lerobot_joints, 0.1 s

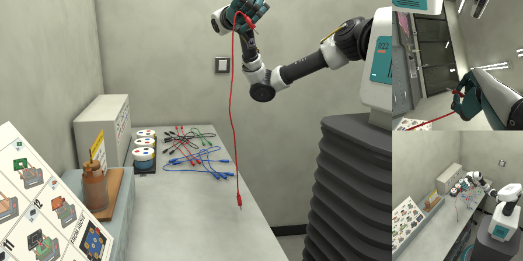R joints 38 44 125 130 -62 -70, 391 -89 532, 42 84 -35, -55 54 63, 0, tips 18 34 106, 19 54 108, 6 45 62, -11 44 55, -23 42 50. Torso joints 452. Base. Camera 672 562 512, -22 -92 -33, -97 23 0
{"j1.pos": 38.3, "j2.pos": 43.7, "j3.pos": 125.4, "j4.pos": 130.4, "j5.pos": -61.6, "j6.pos": -69.5, "grip.pos": 0, "thumb_x.pos": 18.3, "thumb_y.pos": 34.3, "thumb_z.pos": 106.2, "index_x.pos": 18.8, "index_y.pos": 54.3, "index_z.pos": 107.9, "middle_x.pos": 6.3, "middle_y.pos": 45.2, "middle_z.pos": 62.3, "ring_x.pos": -10.6, "ring_y.pos": 43.6, "ring_z.pos": 55.0, "little_x.pos": -22.5, "little_y.pos": 42.4, "little_z.pos": 50.4, "t1.pos": 452.1, "forward.pos": 0.0, "left.pos": 0.0, "turn_left.pos": 0.0}

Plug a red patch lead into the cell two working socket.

{"j1.pos": 38.4, "j2.pos": 43.2, "j3.pos": 125.6, "j4.pos": 129.7, "j5.pos": -61.8, "j6.pos": -69.0, "grip.pos": 0, "thumb_x.pos": 18.4, "thumb_y.pos": 44.2, "thumb_z.pos": 101.2, "index_x.pos": 21.8, "index_y.pos": 41.7, "index_z.pos": 99.1, "middle_x.pos": 6.3, "middle_y.pos": 45.3, "middle_z.pos": 62.4, "ring_x.pos": -10.8, "ring_y.pos": 43.7, "ring_z.pos": 54.7, "little_x.pos": -22.1, "little_y.pos": 42.4, "little_z.pos": 50.7, "t1.pos": 452.1, "forward.pos": 2.1, "left.pos": -30.9, "turn_left.pos": 2.6}
